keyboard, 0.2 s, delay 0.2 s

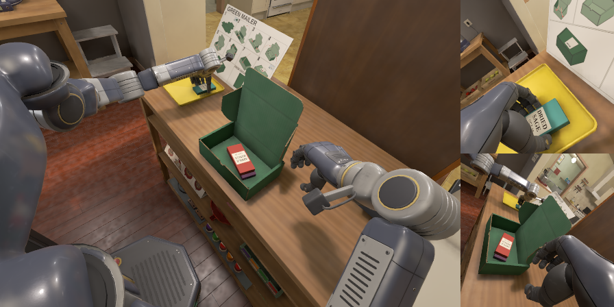R 187 397 270, -5 97 23, -20 -24 95, 36, tips 15 21 124, 21 73 126, 4 72 125, -13 73 122, -28 75 109. L -74 604 888, 9 99 12, 53 5 -85, 45, tips 16 -16 124, 21 -76 125, 4 -76 125, -13 -76 121, -27 -89 109. Base. Camera 1485, 6 77 63, 100 -7 0

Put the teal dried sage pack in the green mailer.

L> r11 w1 x15
